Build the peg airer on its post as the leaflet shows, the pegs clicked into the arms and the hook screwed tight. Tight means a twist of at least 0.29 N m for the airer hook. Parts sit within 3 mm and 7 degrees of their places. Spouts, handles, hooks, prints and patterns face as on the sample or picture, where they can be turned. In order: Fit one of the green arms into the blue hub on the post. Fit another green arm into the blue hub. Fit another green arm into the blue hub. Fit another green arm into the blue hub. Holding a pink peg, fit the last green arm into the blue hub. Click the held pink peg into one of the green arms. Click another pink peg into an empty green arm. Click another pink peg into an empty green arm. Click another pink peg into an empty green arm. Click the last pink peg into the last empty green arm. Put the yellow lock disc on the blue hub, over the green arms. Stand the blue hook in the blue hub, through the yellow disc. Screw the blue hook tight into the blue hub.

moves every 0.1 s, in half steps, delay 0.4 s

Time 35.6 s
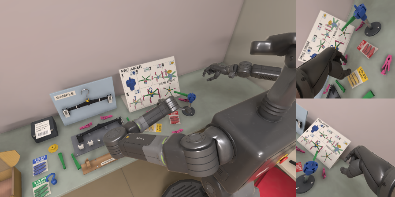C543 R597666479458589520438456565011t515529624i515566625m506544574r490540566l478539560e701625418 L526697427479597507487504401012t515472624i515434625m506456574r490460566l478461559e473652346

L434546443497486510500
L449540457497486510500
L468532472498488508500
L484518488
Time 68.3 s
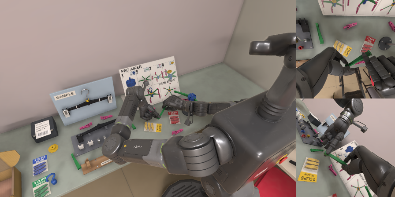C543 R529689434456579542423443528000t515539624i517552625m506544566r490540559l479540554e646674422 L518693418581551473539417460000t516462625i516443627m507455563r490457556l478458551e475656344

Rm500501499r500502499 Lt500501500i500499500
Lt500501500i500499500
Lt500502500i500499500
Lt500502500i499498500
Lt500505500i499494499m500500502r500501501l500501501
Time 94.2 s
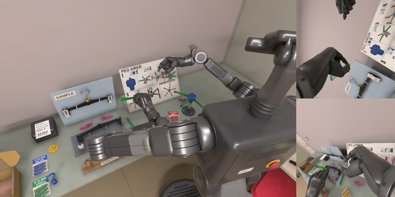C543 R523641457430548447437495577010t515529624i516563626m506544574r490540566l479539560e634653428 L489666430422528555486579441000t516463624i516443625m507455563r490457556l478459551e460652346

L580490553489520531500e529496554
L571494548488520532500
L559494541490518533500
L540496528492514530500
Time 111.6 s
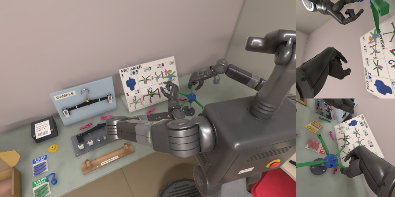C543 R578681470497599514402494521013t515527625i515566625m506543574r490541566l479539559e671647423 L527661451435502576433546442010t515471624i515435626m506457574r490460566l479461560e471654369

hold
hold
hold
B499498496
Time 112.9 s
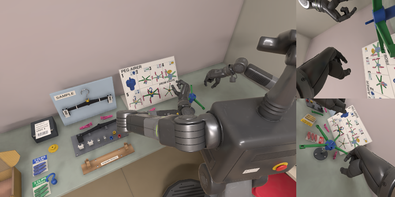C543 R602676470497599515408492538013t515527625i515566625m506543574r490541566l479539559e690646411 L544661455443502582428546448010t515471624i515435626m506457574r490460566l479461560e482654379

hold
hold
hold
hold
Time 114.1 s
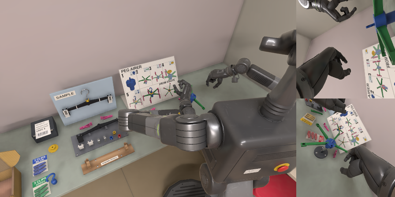C543 R605676470497599515408492539013t515527625i515566625m506543574r490541566l479539559e691646411 L547661455444502583427546449010t515471624i515435626m506457574r490460566l479461560e483654380

R483536506492532526500
R479542509490532524500
R477550512490530524500
R475554515488530525500
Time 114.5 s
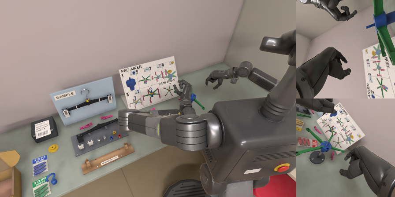C543 R604676470487598514418482554021t515522625i515572625m506543574r490541566l479539559e693650407 L547661455444502583427546449010t515471624i515435626m506457574r490460566l479461560e483654380

R470558520486530524500
R469558521484530523500
R467558525484528523500
R466556527484528523500
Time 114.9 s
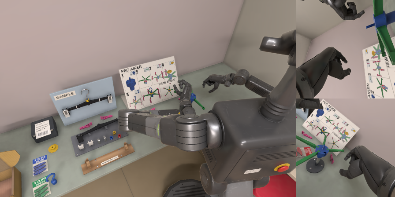C543 R600684472472595511437473573021t515521625i515572625m506543574r490541566l479539559e690658403 L547661455444502583427546449010t515471624i515435626m506457574r490460566l479461560e482654380

R463554527481528524500
R464552530479526525500
R466548531477524524500
R469544530475522523500
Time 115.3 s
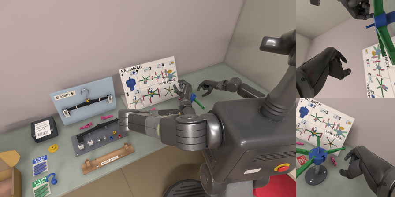C543 R593696476459591508458473586021t515521625i515572625m506543574r490541566l479539559e682668400 L547661455444502583427546449010t515471624i515435626m506457574r490460566l479461560e483654380

R472538525474522522500
R474534522474520522500
R478528515478516517500
R483524509486510513500
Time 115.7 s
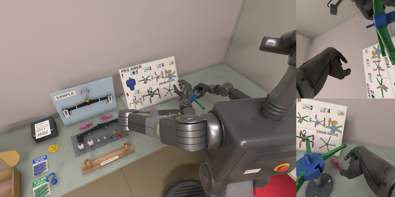C543 R586706482445584503477481596021t515521625i515572625m506543574r490541566l479539559e670675399 L547661455444502583427546449010t515471624i515435626m506457574r490460566l479461560e483654380

R491514504492506507500
hold
R500498500
hold
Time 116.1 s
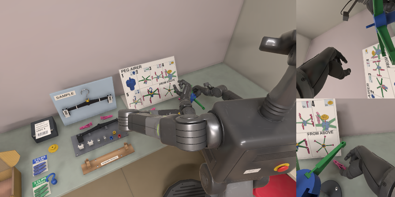C543 R580714486434575497492497600021t515521625i515572625m506543574r490541566l479539559e661676400 L547661455444502583427546449010t515471624i515435626m506457574r490460566l479461560e483654380

hold
hold
R498508499
R494518499
R491524499
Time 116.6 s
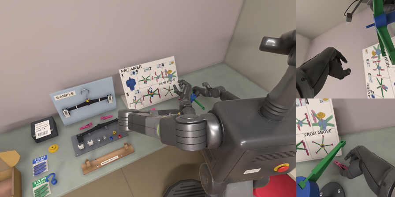C543 R578716487432573496494500600021t515521625i515572625m506543574r490541566l479539559e658676401 L547661455444502583427546449010t515471624i515435626m506457574r490460566l479461560e482654380

R488524500
R488522500
R491520499
R494512499
R497506498
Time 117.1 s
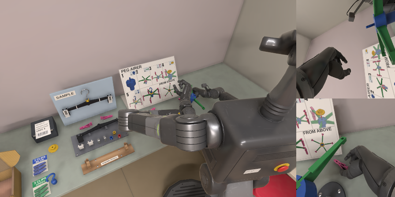C543 R577718487432573496494500600021t515521625i515572625m506543574r490541566l479539559e657677401 L547661455444502583427546449010t515471624i515435626m506457574r490460566l479461560e482654380

hold
Rt499500499
hold
Rt499504500i500497500
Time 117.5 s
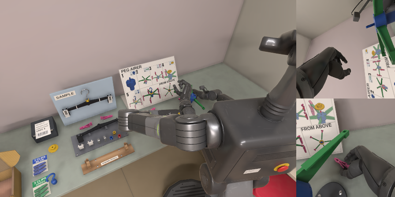C543 R575723488432573496494500600021t515521625i515572625m506543574r490541566l479539559e654677401 L547661455444502583427546449010t515471624i515435626m506457574r490460566l479461560e482654380

Ri500495500
hold
Rt499505500i500495500
Rt499506500i500495500
Ri500495500
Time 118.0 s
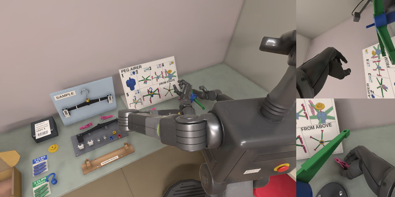C543 R575723488432573496494500600020t516522624i515571626m506543574r490541566l479539559e653677401 L547661455444502583427546449010t515471624i515435626m506457574r490460566l479461560e483654380

Rt499506500i500494500
Rt498506500i500494500
Rt499502499i500498499
Rt499506498i500494498m500500499r500500499
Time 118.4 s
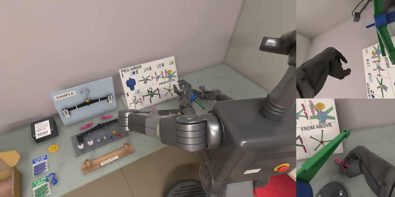C543 R575723488432573496494500600012t516527625i516565626m506543574r490541566l479539559e653677401 L547661455444502583427546449010t515471624i515435626m506457574r490460566l479461560e483654380

Rt499510496i501490496m500500497r500500497l500501498
Rt500513496i502488496l501500497
Rm500500497r500500497l501501497
Rm500500497r500500497l501501497
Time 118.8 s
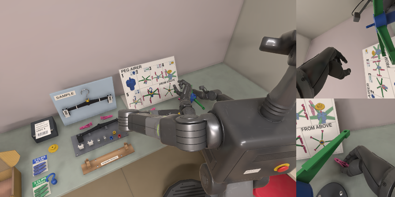C543 R575723488432573496494500600009t516529625i516563626m506543574r490541566l479539559e653677401 L547661455444502583427546449010t515471624i515435626m506457574r490460566l479461560e483654380

Ri501490497m500500497r500500497
Rm500500497r500500497l500500498
R501496498m500500497r500500497l500500498
R504492498
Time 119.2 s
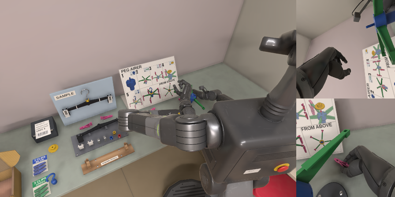C543 R575723488432573496494500600008t517530624i516561625m506544571r490541563l479540556e653677401 L547661455444502583427546449010t515471624i515435626m506457574r490460566l479461560e483654380

R503484499m500500497r500501497l500501498
R501476498t501508498i501492498m500500497
R501472498502500501500t501504499i501495499
R501470498m500500499r499501500l500500501
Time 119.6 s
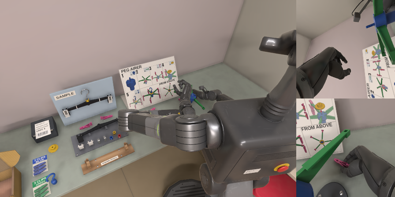C543 R575723488432573496494500600007t516531624i515561625m506544567r490540559l479540553e653677401 L547661455444502583427546449010t515471624i515435626m506457574r490460566l479461560e483654380

R501472498m500500501r499501501
R499480497t501505499m500500502r500500502
R501490498
hold
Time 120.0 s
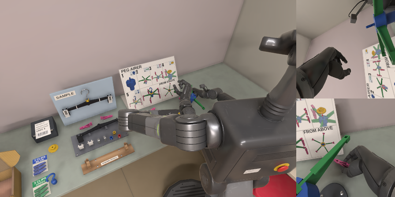C543 R575720488432573496494500600008t515531624i515562625m506544564r490541557l479541552e655677401 L547661455444502583427546449010t515471624i515435626m506457574r490460566l479461560e483654380

hold
hold
hold
hold
hold
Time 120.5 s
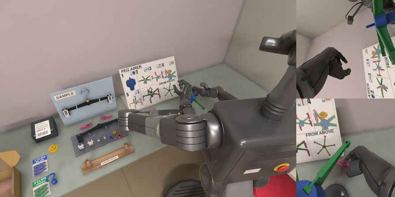C543 R575716488432573496494500600008t515530624i516562626m506544566r490541559l478541553e655677401 L547661455444502583427546449010t515471624i515435626m506457574r490460566l479461560e482654380

R508484498504498493500
R519470499509498489500
R543452502513496482500e544486505
R563444502514494480500
R580438505514494480500t502506499m500500501l500500501
R586442504513494482500t502507499i500493498m500500501
R589442506513494485500t502505499i501494498
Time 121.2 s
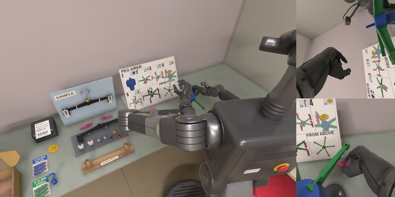C543 R577713488436576499493496600008t516530624i516562626m506544566r490541559l478541553e657676401 L547661455444502583427546449010t515471624i515435626m506457574r490460566l479461560e482654380

R589444506513494485500i500494498
R589446506512494484500
R589450503513494482500t500505499
R589450503514494480500i501495499
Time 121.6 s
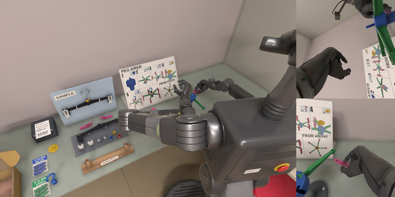C543 R593702489446584504488488599008t516531624i515562626m507544567r490541559l478541554e669672402 L547661455444502583427546449010t515471624i515435626m506457574r490460566l479461560e483654380

R583454504515494479500
R561464503514494480500
R535478499512494484500
R513490498508496491500
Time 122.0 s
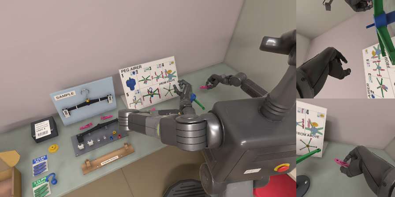C543 R611692491456589510483481597008t517530624i515562625m507544567r490542559l478541554e683666401 L547661455444502583427546449010t515471624i515435626m506457574r490460566l479461560e483654380

R504496498503498495500
R499498497501500498500
hold
hold
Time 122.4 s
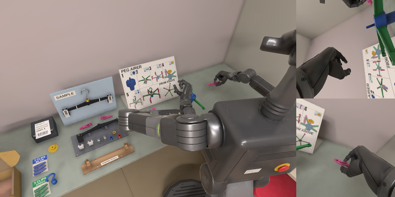C543 R623687492466593517476475594008t516530624i516562626m507544567r490541559l478541554e691661399 L547661455444502583427546449010t515471624i515435626m506457574r490460566l479461560e483654380

hold
hold
R498496499
hold
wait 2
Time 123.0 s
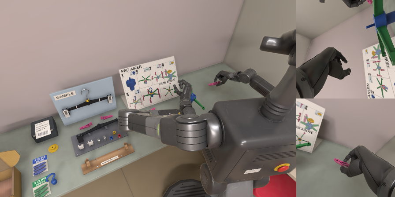C543 R623687492468593517476474593008t516530624i516562626m507544567r490542559l478541554e692661399 L547661455444502583427546449010t515471624i515435626m506457574r490460566l479461560e483654380

hold
B503508500
B509521500
R492498498 B515536500
B519547500
B521553500
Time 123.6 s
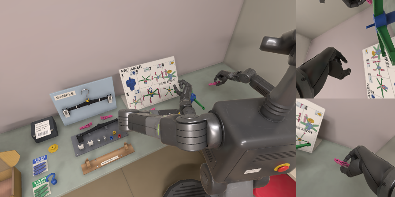C543 R623686492468593517476474593008t516530624i516562626m507544567r490542559l478541554e692661399 L547661455444502583427546449010t515471624i515435626m506457574r490460566l479461560e483654380

B521552500
B517544500
B513533500
B507518500
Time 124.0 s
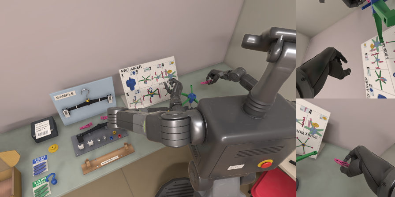C543 R606686496467593518476474593008t516530624i516562626m507544567r490541559l478541554e678661403 L531661459444502583427546449010t515471624i515435626m506457574r490460566l479461560e468654383

hold
hold
hold
hold
